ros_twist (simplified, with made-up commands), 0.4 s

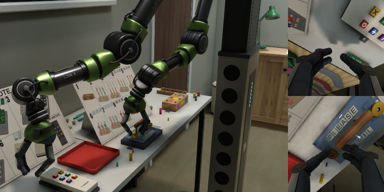R 207 291 57, -4 -5 -100, -67 -74 6, 29, tips 0 -25 146, 12 20 146, -12 22 147. L 301 752 92, 6 34 -94, -89 -40 -21, 18, tips 0 18 146, 12 -17 147, -12 -16 146. Base. Camera -381 1338 604, 44 -84 -31, -88 -47 1

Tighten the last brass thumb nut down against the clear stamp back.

right_twist: {linear: {x: -0.033, y: -0.031, z: 0.000}, angular: {x: 0.00, y: 0.00, z: 0.00}}
right_gripper: {position: 0.022}
right_thumb: {thumb_x: 0.000, thumb_y: 0.004, thumb_z: -0.001}
right_index: {index_x: 0.000, index_y: 0.000, index_z: 0.000}
right_middle: {middle_x: 0.000, middle_y: 0.000, middle_z: 0.000}
left_twist: {linear: {x: 0.000, y: -0.001, z: 0.001}, angular: {x: 0.00, y: 0.00, z: 0.00}}
left_gripper: {position: 0.018}
left_thumb: {thumb_x: 0.000, thumb_y: 0.000, thumb_z: 0.000}
left_index: {index_x: 0.000, index_y: 0.000, index_z: 0.000}
left_middle: {middle_x: 0.000, middle_y: 0.000, middle_z: 0.000}
cmd_vel: {linear: {x: 0.000, y: 0.000}, angular: {z: 0.000}}
